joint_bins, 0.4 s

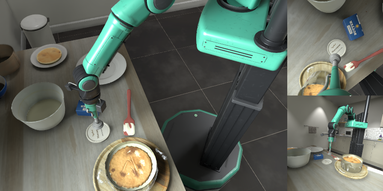R joints -50 77 13 50 0 39 50, 415 423 91, 2 2 -100, 0 -100 -2, 40. Torso joints 889. Camera 54 778 870, 26 -57 -78, -91 -40 -1

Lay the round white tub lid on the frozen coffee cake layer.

136 165 116 96 128 134 121 255 128
